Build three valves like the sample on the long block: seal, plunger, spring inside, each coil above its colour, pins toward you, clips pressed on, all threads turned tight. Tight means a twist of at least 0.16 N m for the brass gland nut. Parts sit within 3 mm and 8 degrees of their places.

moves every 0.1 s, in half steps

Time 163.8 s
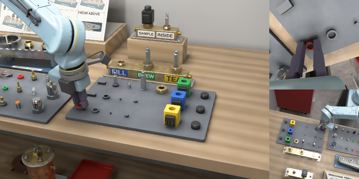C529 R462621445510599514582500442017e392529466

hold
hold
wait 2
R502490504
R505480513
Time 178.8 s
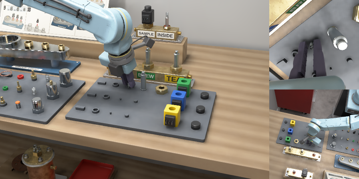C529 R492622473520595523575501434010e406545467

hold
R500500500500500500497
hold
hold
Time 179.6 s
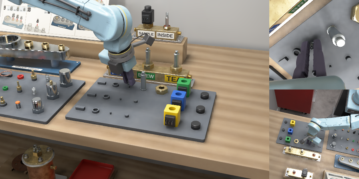C529 R492619473520595523575501434009e405544467

R489446533500496500500
R480442554500490500500
R477444570500486500500
R474452574500486500500e477490506
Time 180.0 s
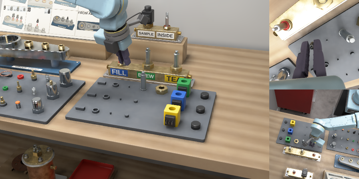C529 R489609481519595524578501438009e400538467

R477460568500488500500e479496506
R483472551500492500500
R489482529500496500500
R495492514
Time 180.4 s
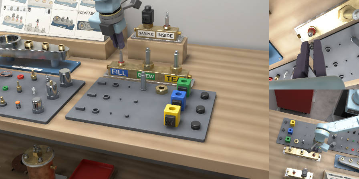C529 R485601495517595525583500444009e397537468

hold
hold
hold
R504506504
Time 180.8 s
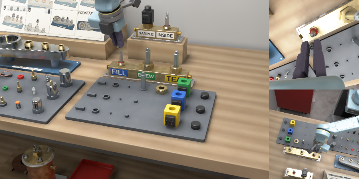C529 R484600495517595526583500444009e397537468

R507510509
R507510509500498500500
R505508507
R504508504
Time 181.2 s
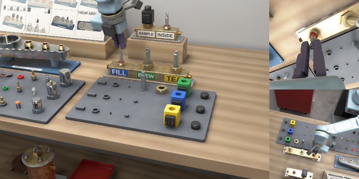C529 R486603497516595526583501445009e399539468

R502508504
R500506502
R500508500
R500510500
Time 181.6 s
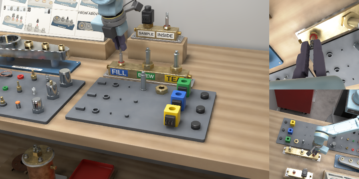C529 R486604497516595526583501445009e399540468

R500510500
R500506500
R500504500
hold
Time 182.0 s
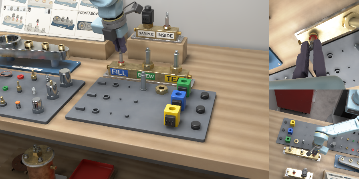C529 R486606497516595526583501445009e399541468

hold
R500500500500500500508
hold
hold
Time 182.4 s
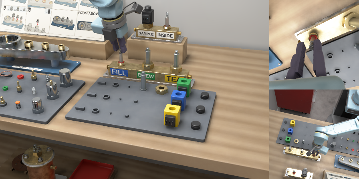C529 R486606497516595526583501445017e399541468

hold
R500500498
R497496490
R496492478500500500509
R506492456
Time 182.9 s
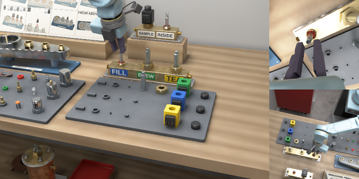C529 R485605495516595526583500445019e399539468

R522498442498496502500
R545504430496494504500
R560508426494492503500e565502470
R564510426494492503500e569510469
